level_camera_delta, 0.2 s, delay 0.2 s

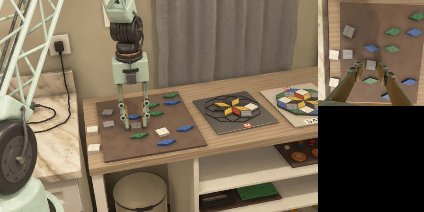R -129 750 1290, 0 100 0, 100 0 10, 49. Camera 792, -3 48 88, 100 6 0

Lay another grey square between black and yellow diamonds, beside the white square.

R500502500500500500486
